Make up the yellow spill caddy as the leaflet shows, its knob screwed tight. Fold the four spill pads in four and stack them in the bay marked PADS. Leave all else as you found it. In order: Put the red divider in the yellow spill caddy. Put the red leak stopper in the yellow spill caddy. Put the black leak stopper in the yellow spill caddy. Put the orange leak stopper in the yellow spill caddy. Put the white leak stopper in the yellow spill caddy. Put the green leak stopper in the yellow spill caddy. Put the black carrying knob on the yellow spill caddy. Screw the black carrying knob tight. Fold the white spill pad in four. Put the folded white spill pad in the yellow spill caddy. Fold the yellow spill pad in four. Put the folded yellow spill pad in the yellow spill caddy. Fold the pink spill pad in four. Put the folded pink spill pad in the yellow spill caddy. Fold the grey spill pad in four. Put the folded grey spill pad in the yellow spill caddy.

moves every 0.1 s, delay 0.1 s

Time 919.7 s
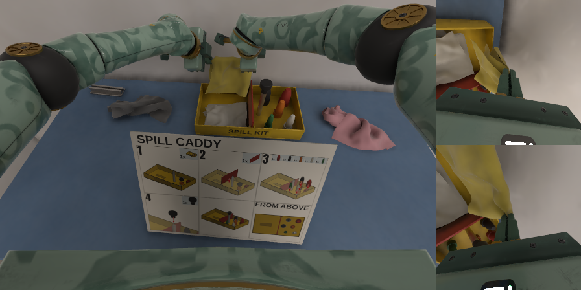C558 R526603403517574564506434575002e556538312 L494603404537571560506434575003e433549312 E500557

R501520498 L500520498
R499515491499500499500 L499515491499501499500e494503499
R498510483497501499500 L498509484498501499500
R499505480496501499500 L498505480496501499500
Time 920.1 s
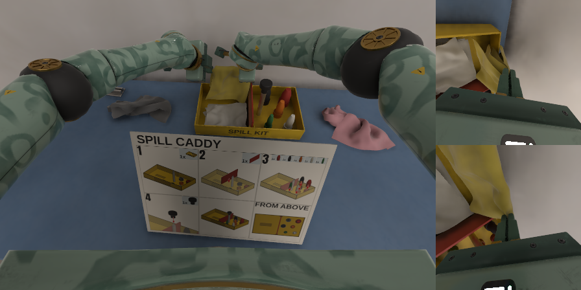C558 R526612402518574564506434575002e555543311 L494611402538571559507434575003e434553311 E500557

R499504480496501499500 L499504479495501499500
R499504481495501499500 L500503481495501499500
R499503483495501500500 L499503483495500500500
R499502484495500500500 L499502484495500500500
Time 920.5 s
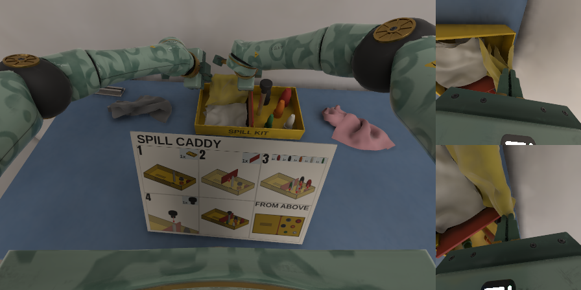C558 R525614394520578559506438579002e558540312 L493614394540574554507439579003e427552311 E500557

R499501485495500500500 L499501485495501500500
R500500490496500500500 L499500490
hold
L500500500499500500500
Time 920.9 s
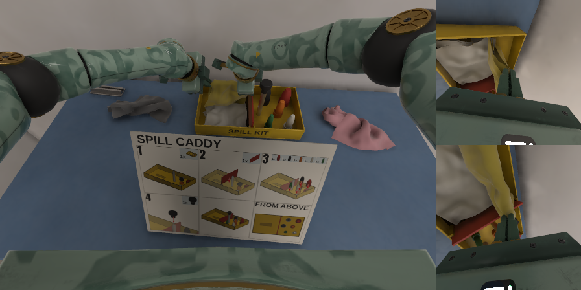C558 R525615388520582554506444582002e560538312 L492615389540577550507444582003e423551310 E500557

hold
hold
hold
L500499499
